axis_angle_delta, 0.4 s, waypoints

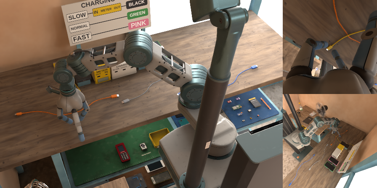R 401 457 39, -5 0 -100, -2 -100 0, 23, tips 0 -21 157, 124 0 138, 0 21 158, -124 0 138. Base. Camera -489 534 1123, 62 -26 -74, -38 -92 0

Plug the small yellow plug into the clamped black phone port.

position: -1.1 -0.9 -2.2; rotation: -0.04 0.02 -1.00 0.8; gripper: 2.2; thumb: 0.0 0.0 0.0; index: 0.0 0.0 0.0; ring: 0.0 0.0 0.0
base: 0.0 0.0 0.0
